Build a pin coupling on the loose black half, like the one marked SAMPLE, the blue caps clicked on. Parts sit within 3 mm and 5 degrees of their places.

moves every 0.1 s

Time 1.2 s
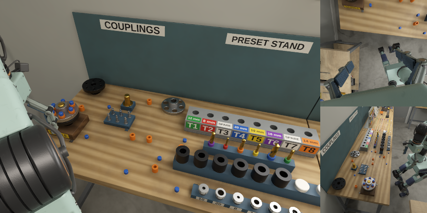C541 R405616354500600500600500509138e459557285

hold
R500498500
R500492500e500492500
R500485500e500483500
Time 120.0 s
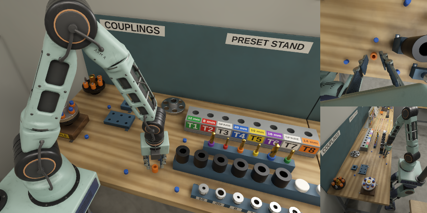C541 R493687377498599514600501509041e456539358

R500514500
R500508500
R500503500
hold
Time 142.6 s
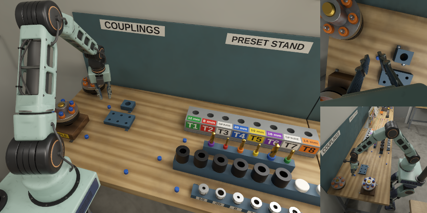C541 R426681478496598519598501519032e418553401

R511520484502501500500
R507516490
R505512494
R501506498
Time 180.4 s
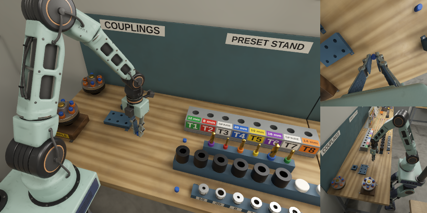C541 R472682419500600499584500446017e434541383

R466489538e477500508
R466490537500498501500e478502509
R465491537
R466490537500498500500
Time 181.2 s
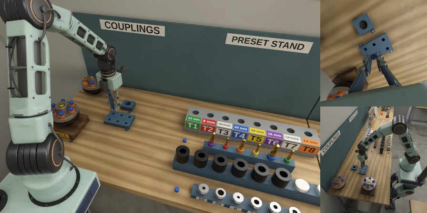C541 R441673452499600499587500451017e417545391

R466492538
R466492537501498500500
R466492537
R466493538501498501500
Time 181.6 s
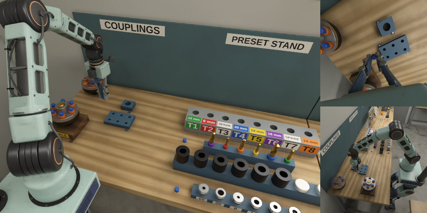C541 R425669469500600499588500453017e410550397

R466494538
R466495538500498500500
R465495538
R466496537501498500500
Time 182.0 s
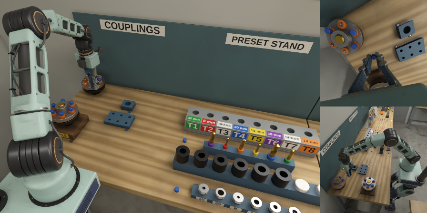C541 R410667485500600498590500456017e404560406

R468497535
R470499533501498501500
R475501529
R481503522501499500500
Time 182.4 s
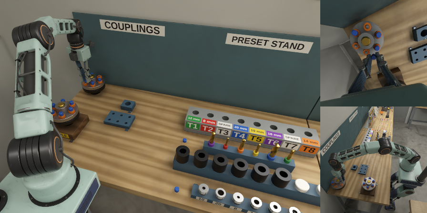C541 R397666499500600499591500458017e400574415

R488505514
R493506508
R497504503
hold
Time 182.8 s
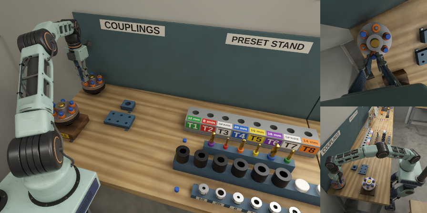C541 R393668504500600499591500458017e399580418

R500500500
hold
hold
R501501500
R501502501
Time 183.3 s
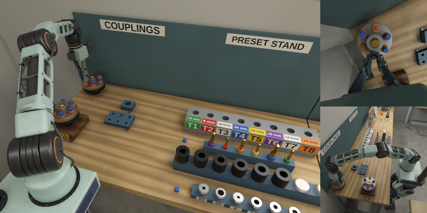C541 R393668504499600500591500458017e400580418

R500504501
R500505500
R500505500
R500504500
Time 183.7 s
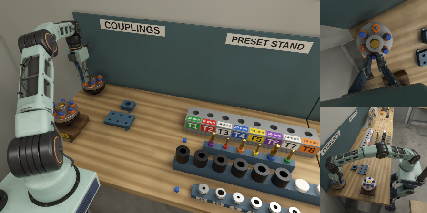C541 R393670504499600500591500458017e400581419

R500503500
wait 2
R500503500
R500504500
hold
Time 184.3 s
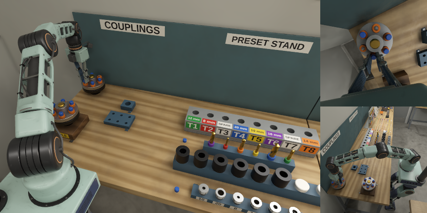C541 R393671504499600500591500458017e400581419

R500502500
R500501500
R500503500
R500506500
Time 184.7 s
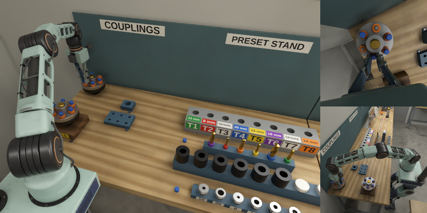C541 R393672504499600500591500458017e399581419

R500507500
R500508500
R500510500
hold
R500512500
R500513500
R500514500
R500515500
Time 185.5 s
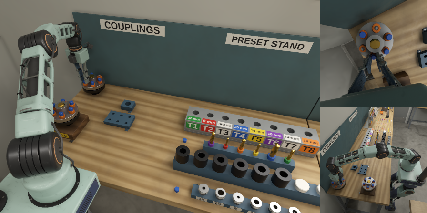C541 R393672504499600500591501459017e399581419

R500502502500500500500
hold
hold
hold
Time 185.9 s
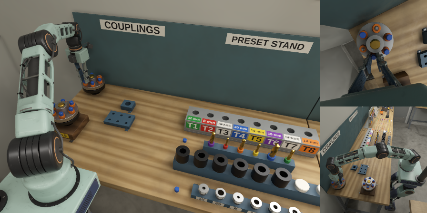C541 R393672504499600500591501459017e400581419

hold
R500501501
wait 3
R500500500
hold
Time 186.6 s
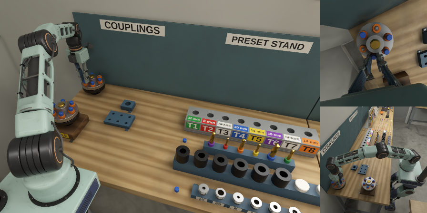C541 R393672504499600500591501459017e400581418

hold
hold
hold
R500500500500500500510
R500500500500500500509
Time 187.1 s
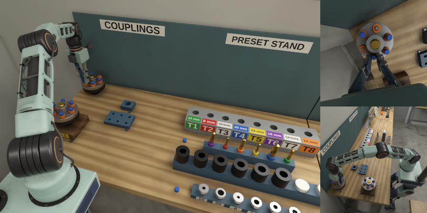C541 R393672504499600500591501459022e399581418

hold
hold
hold
R500498500
R500497500
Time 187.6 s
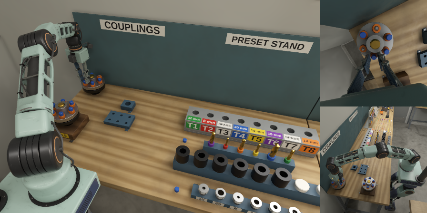C541 R393671504499600500591501459026e399581418

R500496500
R500495500
R500495500
R500495500
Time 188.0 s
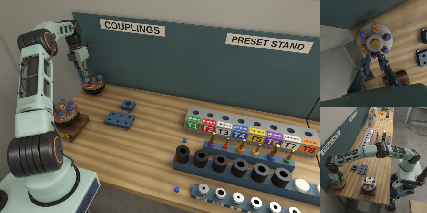C541 R393669504499600500591501459026e400580418

R500496499
R500496499
R500497500
hold
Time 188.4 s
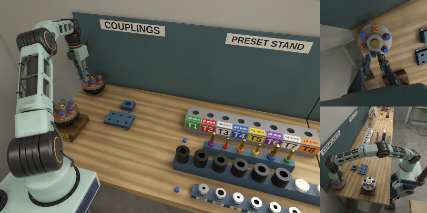C541 R393667504499600500591501459026e400579418

R500500500
R500500500500500500474
hold
hold
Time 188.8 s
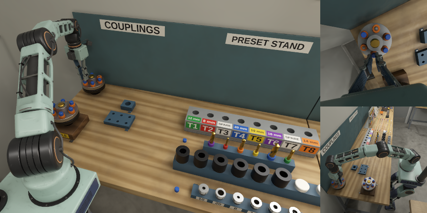C541 R393667504499600500591501459006e400579418

hold
hold
R500502500
R500504500
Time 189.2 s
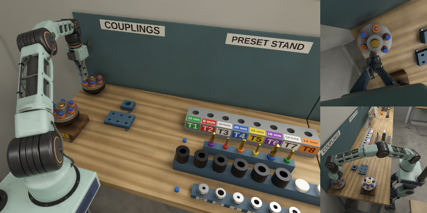C541 R393668504499600500591501459000e400579418

R500505500
R499505500
R500505500
R500506500
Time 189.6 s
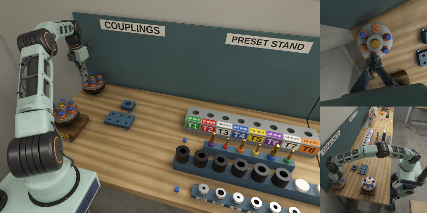C541 R393669504499600501591501459000e400580418

R500509500
R500511500
R500513500
R500516500
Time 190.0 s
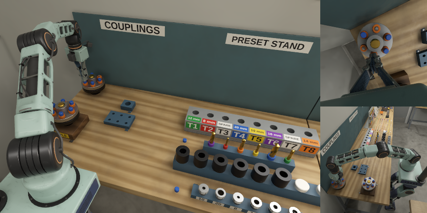C541 R393669504499600501591501459000e400580418

R500518500
R500520500
R499522500
R499524500
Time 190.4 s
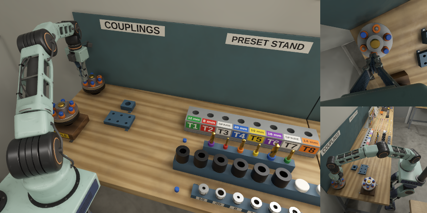C541 R393670504499600502591501459000e400580418

R499527500
R499529500
R499504503499500500500
hold
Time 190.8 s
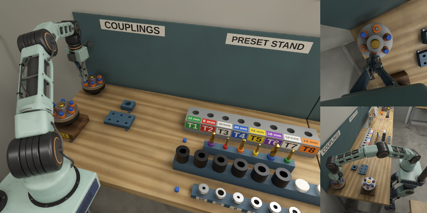C541 R393669505499600501591501459000e400580418

R500504503
hold
hold
hold
R504497497
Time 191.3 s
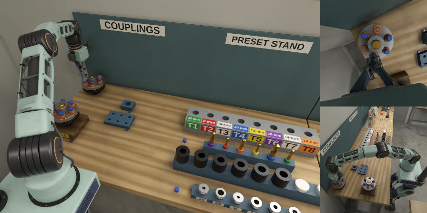C541 R393669505499600501591501459000e400581418

R510490493501500500500
R522487486
R533491478501501499500
R540496473501502499500
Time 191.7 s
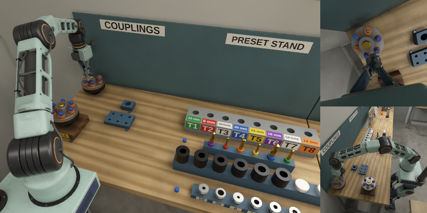C541 R402666499500600503591501458000e403570413

R543499470501502499532
R544501470501502499500
R545503470501502499500
R544504470501501499500
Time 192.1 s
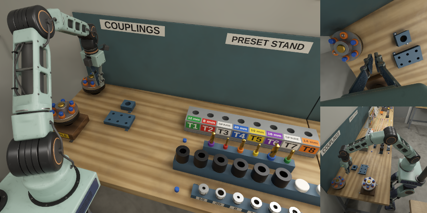C541 R421666486501600506590502456015e410557404

R544505469501502499500
R544505470501502499500
R544505470501502499500
R544507470501502498500
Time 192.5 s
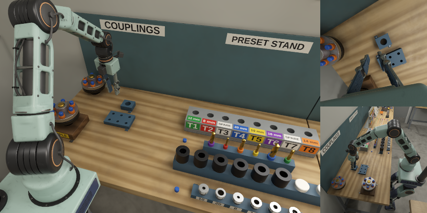C541 R439668475502600508589502454032e418550397

R543507470501502498500
R543507470501502499500
R544507470501502499500
R544508470502501499500
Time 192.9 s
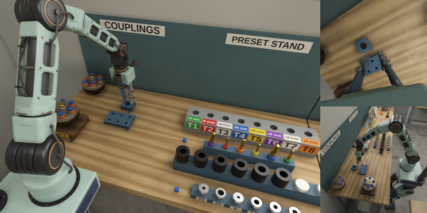C541 R461671460504599510587501451032e426546392

R543509470501501499500e517497493
R544508470501502498500
R543508471501502498500
R544509470501502499500
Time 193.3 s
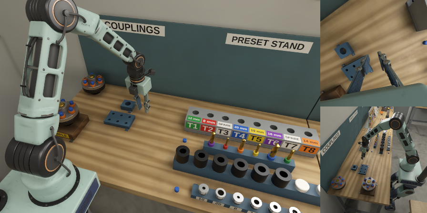C541 R480675447506599513586501449032e435545388

R544510470501502499500
R543510471502502498500
R543510471502502498500
R542511470501502499500
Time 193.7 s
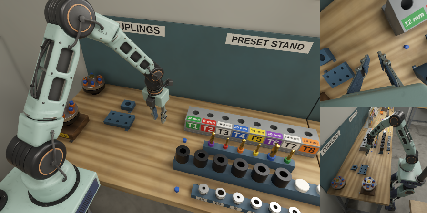C541 R499679434508598515584501446032e447546384

R543512470501502499500
R541512472502502499500
R538511474502502498500
R532510478
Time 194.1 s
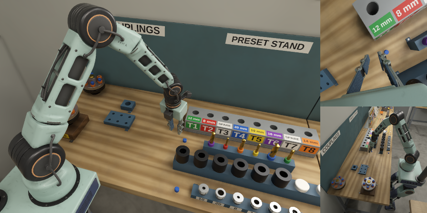C541 R518684422510598517583501444032e460550380

R525510483501501499500
R516508489
R509507493
R504503498
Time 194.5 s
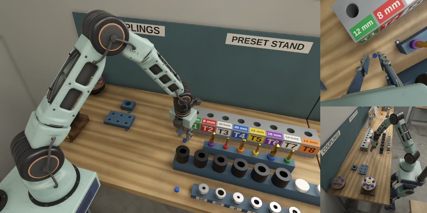C541 R526688416511598518582501443032e467553377

R502501500
hold
hold
R499504499499500500500
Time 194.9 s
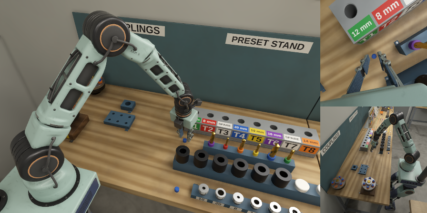C541 R526688416511598518582501443032e467553377

R499507499
R499509499
R500509499
R500506500
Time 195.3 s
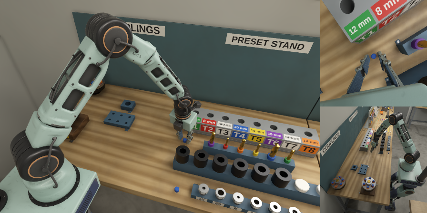C541 R526692415511598517582501443032e469555378

hold
hold
R500500500500500500468
hold
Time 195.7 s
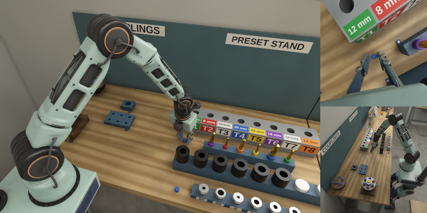C541 R526692416511598517582501443030e469555378

hold
hold
hold
hold
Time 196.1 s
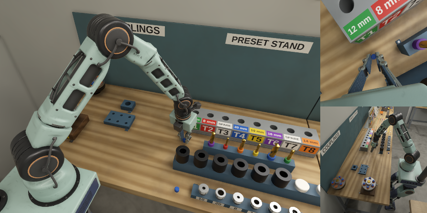C541 R526692416511598517582501443017e469555378

R499500500
R495496504
R490492510
R481489518
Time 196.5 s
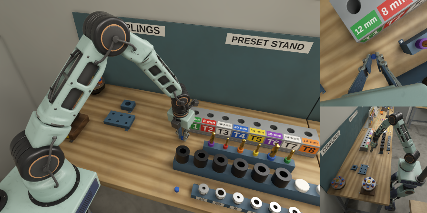C541 R523690419511598518582501443017e467554379

R472487525
R466487530
R463487533
R462488534
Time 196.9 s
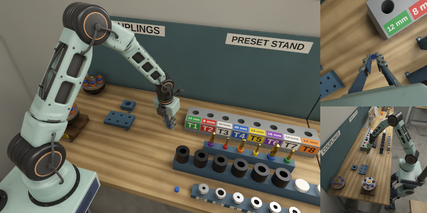C541 R509685430511598517582500443017e455550384

R462488535
R462489535
R462489535
R462490534
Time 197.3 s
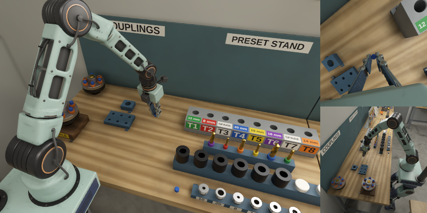C541 R490679447511598517582500443017e441548390

R462490535e469501513
R463490535e470503513
R461491535e473503511
R462491534
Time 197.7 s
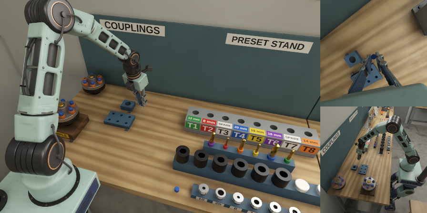C541 R473675462511598517582500443017e428549395

R462491535
R462491535
R462491535
R462492534
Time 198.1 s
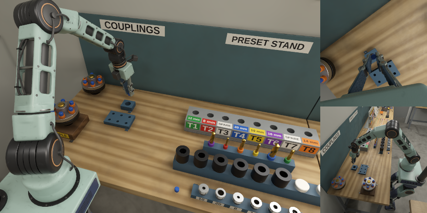C541 R456671477511598517582500443017e418552400

R462493534
R461493535
R461492536
R462493535
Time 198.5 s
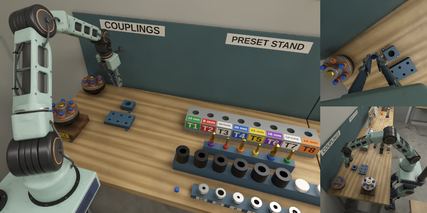C541 R439668493511598517582500443017e410558405

R462494535
R462495535
R461496535
R463498533
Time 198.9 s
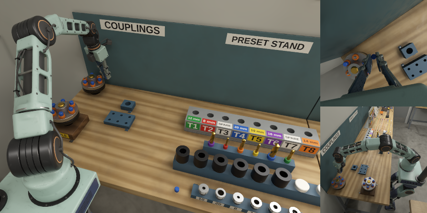C541 R422666508511598516582500443017e403568412

R466499531
R472501526
R478503521
R486505514
